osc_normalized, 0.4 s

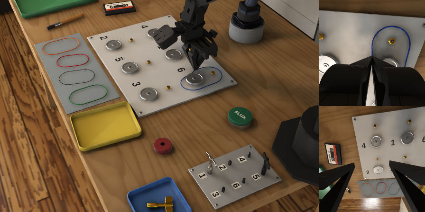R 296 -99 148, 1 -3 -100, -7 100 -3, 66. L 216 118 15, 0 1 -100, -12 99 1, 0. Camera 591 932 708, -23 -69 -68, -94 33 -2

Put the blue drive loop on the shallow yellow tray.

[0.000, 0.000, 0.000, 0.000, 0.000, 0.000, -1.00, -0.013, 0.179, 0.374, -0.012, -0.006, 0.000, 1.00]
